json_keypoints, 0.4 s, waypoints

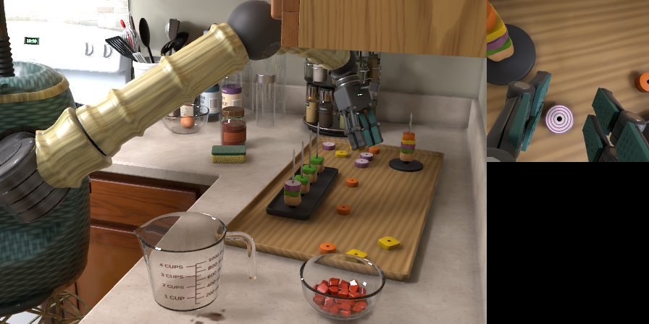R 912 -75 998, 10 -50 -86, -98 -21 0, 45. Base. Camera 76 -1314 1490, 34 87 -36, 93 -37 0
{"arm": {"points": [899.4, -15.3, 1101.1, 943.9, -67.9, 997.6, 879.9, -81.8, 997.9]}, "base": [0.0, 0.0, 0.000]}

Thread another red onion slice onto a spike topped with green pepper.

{"arm": {"points": [900.1, -17.9, 1056.1, 944.9, -69.7, 952.2, 880.9, -83.6, 952.2]}, "base": [0.2, 0.0, 0.000]}
